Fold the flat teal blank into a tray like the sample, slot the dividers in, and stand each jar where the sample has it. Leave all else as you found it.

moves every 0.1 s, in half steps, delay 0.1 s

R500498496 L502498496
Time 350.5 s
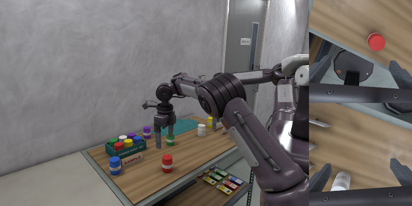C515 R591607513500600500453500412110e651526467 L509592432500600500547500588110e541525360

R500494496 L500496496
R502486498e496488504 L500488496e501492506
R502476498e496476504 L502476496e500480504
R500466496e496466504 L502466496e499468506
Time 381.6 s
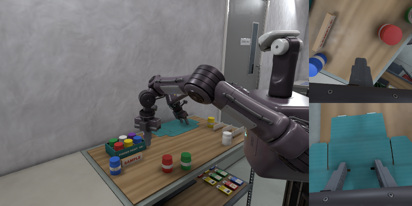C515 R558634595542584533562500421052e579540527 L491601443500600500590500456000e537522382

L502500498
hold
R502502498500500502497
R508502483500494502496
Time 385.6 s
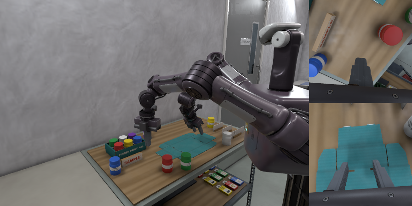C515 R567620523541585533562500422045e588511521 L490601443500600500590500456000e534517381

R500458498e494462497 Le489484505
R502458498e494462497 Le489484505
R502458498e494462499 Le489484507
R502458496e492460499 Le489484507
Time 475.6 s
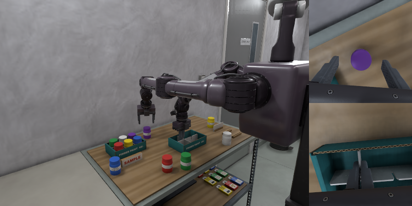C515 R538628507500600500579500561002e605525508 L484609536496595531599500514080e514534446

hold
R504504500
R504498500500500500514
R504496500
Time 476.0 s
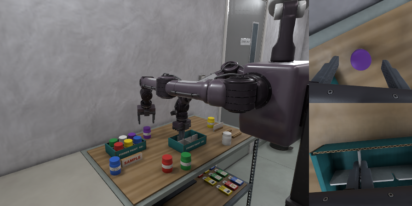C515 R538628507500600500579500561002e606525508 L484610536496595531599499514080e514534446

hold
hold
hold
hold
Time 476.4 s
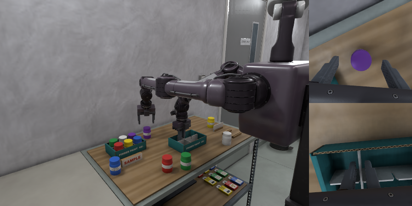C515 R538628507500600500579500561016e606525509 L484610536496595531599499514080e513534446

R504494498
R502470498e498480496
R504442500500502500510
R510414503502504500500
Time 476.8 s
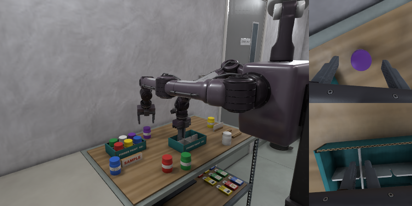C515 R538624507500600500579500561016e606523509 L484610536496595531599499514080e514534446

R521404510500510500500
R554432536500528500500
R588470561500548500500
R604494574500556500500
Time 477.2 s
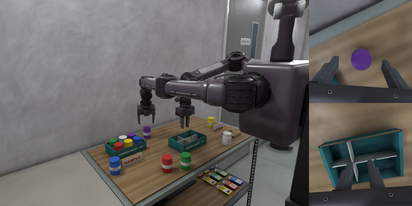C515 R546608512500600501588499548026e614512513 L484609536496595531599499514080e514533446

R606500577498558500500e591502549
R604500573498558500500
R603498570500558500500
R602498572502558498500
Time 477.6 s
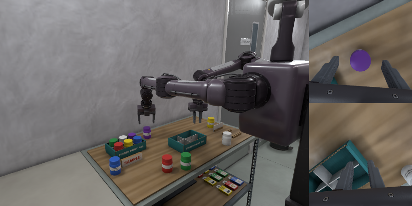C515 R571607532500600500600500500026e642513527 L484610537496595531599500514080e514534446

R602500572500558498500
R602500574500558500500e581506509
R602500572500556500500
R602498572500556498500
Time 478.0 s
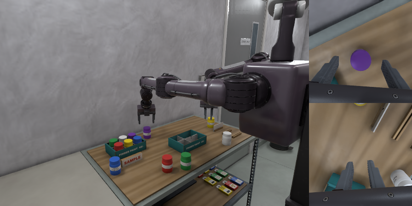C515 R593607548500600500590500457026e662514529 L484610537496595531599500514080e514534446

R600500572500558498500
R595510567502554500500
R584524558502546500500
R552540534500528498500
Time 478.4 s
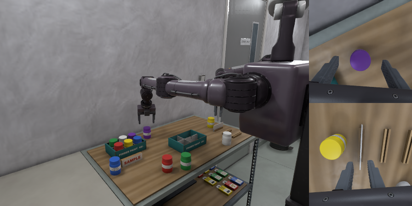C515 R611609562500600500569500427026e673517529 L484609536496595531599500514080e514534446

R519546510500510498500e489514505
R500530498
R496508498502500500500
R498498496
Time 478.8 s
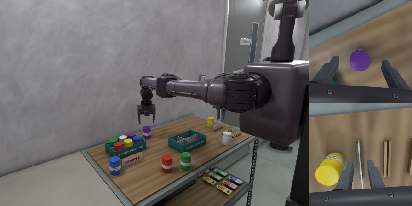C515 R616617566501600500562500422026e675521529 L484610537496595531599500514080e514534446

hold
R500500496
R500522498
R500542498
